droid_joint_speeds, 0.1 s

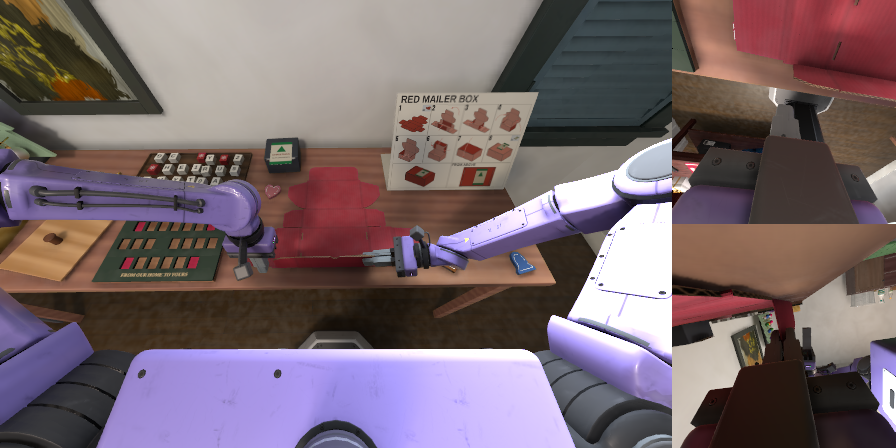R joints 119 35 8 122 80 -56 21, 360 -87 795, 5 95 -31, -100 6 2, 7. L joints 137 47 39 137 -48 -75 89, 320 176 848, -14 0 -99, -1 -100 0, 0. Torso joints 661. Base. Head 0 58. Camera 119 0 1363, 53 0 -85, 0 -100 0

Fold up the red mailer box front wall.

[0.00, 0.00, 0.00, -0.01, -0.01, -0.01, 0.01, 1.00, -0.52, -0.44, 0.07, -0.19, -0.44, 0.51, 0.18, 0.99, -0.001, 0.000, 0.000, 0.00, 0.00, 0.00]
